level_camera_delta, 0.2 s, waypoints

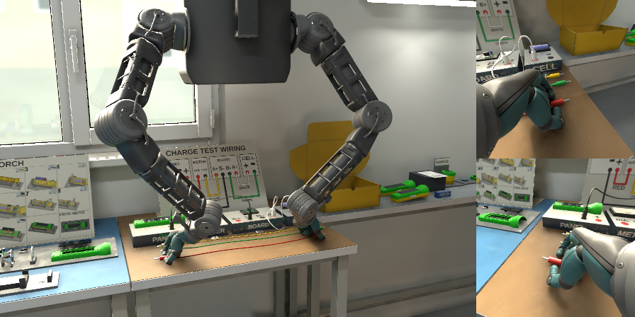R -229 547 1213, -51 85 -15, -30 -1 95, 13, tips 18 27 106, 18 67 108, 7 43 75, -10 40 66. L 262 547 1387, 49 85 17, 31 1 -95, 12, tips 18 -27 106, 18 -66 108, 6 -43 74, -10 -40 66. Base. Camera 543, 0 19 98, 100 2 0

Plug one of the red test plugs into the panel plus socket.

R500502500500500500493t499505500i500495500m500500500r500500500 L500502500500500500493t499495500i500505500m500500499r500500500 B500500500
